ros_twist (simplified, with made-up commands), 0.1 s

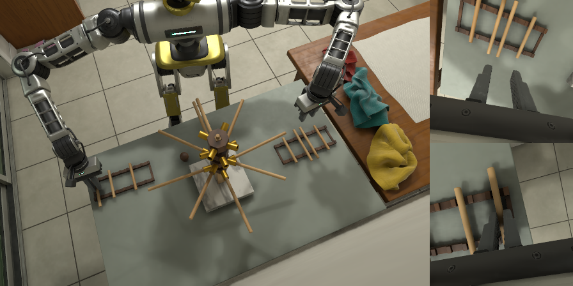R 472 -394 22, 37 8 -93, 22 -98 0, 9. L 371 369 172, 0 0 -100, 35 -93 0, 30. Base. Camera 810 37 1005, -42 2 -91, 12 99 -4

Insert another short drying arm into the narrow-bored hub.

right_twist: {linear: {x: 0.000, y: 0.000, z: 0.086}, angular: {x: 0.00, y: 0.00, z: 0.00}}
right_gripper: {position: 0.000}
left_twist: {linear: {x: 0.000, y: 0.000, z: 0.000}, angular: {x: 0.00, y: 0.00, z: 0.00}}
left_gripper: {position: 0.030}
cmd_vel: {linear: {x: 0.000, y: 0.000}, angular: {z: 0.00}}
